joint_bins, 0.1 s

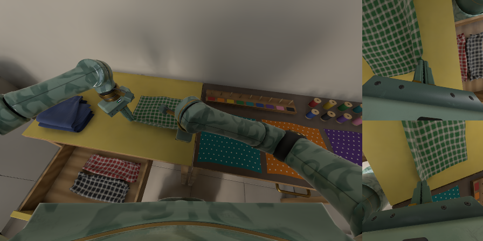R joints 52 16 -70 117 77 -127 47, 410 -7 834, 31 11 -94, 93 -23 28, 2. L joints 68 48 -70 101 113 -102 -47, 464 211 838, -11 -20 -97, -79 61 -4, 2. Torso joints 286. Base. Head 0 58. Camera 156 0 1306, 53 0 -85, 0 -100 0

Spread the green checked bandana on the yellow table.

124 128 124 129 120 130 129 0 125 129 127 131 123 129 126 0 128 128 128 128 128 128
